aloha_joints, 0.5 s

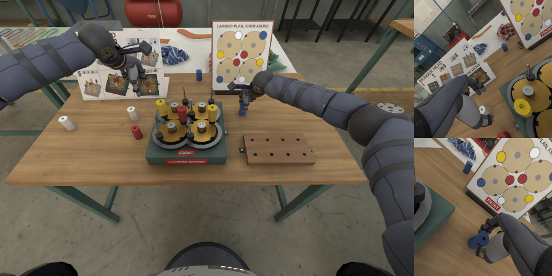R joints 79 27 -92 64 57 -50 47, 723 -168 46, 0 0 -100, 100 5 0, 25, tips 15 26 124, 23 67 126, 6 66 125, -10 40 63, -21 39 57. L joints 92 47 -88 91 64 -68 51, 651 240 203, 0 -1 -100, -100 -4 0, 54, tips 15 -12 124, 23 -81 126, 6 -81 125, -10 -40 66, -21 -39 59. Torso joints 685. Base. Head 0 52. Camera 126 0 570, 62 0 -78, 0 -100 0
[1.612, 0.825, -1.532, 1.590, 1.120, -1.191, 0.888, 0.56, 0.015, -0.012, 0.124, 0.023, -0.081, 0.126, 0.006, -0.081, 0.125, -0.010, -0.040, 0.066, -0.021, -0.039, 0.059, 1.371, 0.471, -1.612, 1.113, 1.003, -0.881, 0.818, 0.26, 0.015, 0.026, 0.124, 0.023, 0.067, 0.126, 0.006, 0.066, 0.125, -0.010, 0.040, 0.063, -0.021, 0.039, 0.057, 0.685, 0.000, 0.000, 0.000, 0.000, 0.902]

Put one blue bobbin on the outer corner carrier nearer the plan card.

[1.508, 0.860, -1.580, 1.366, 1.160, -0.967, 0.678, 0.56, 0.015, -0.012, 0.124, 0.024, -0.082, 0.126, 0.006, -0.081, 0.125, -0.010, -0.040, 0.066, -0.021, -0.039, 0.059, 1.408, 0.477, -1.603, 1.148, 1.020, -0.927, 0.822, 0.11, 0.017, 0.051, 0.116, 0.022, 0.052, 0.121, 0.006, 0.054, 0.120, -0.010, 0.040, 0.059, -0.021, 0.040, 0.053, 0.685, 0.000, 0.000, 0.001, 0.001, 0.902]
